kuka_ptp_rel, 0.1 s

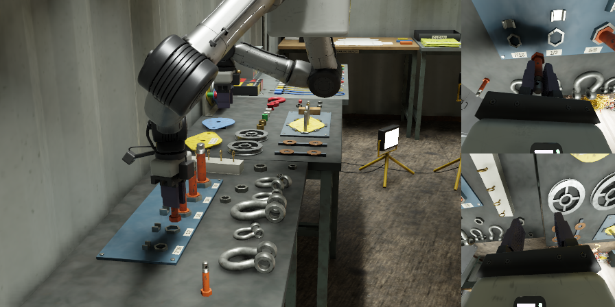R joints -20 21 13 130 25 -111 4, 260 -363 190, 0 0 -100, 0 -100 0, 54. L joints 44 56 -98 119 42 -66 58, 287 254 106, -1 0 -100, -30 -95 0, 15. Torso joints 760. Base. Camera -13 1426 597, 14 -94 -31, -99 -14 -2

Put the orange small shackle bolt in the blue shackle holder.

R: PTP_REL {A1 0.00, A2 -0.01, A3 -0.06, A4 -0.20, A5 -0.08, A6 0.22, A7 -0.06}
L: PTP_REL {A1 0.19, A2 -2.83, A3 -0.51, A4 -2.63, A5 0.04, A6 0.23, A7 -2.35}
L: GRIP(0.3)
SET_torso({t1 1.3})
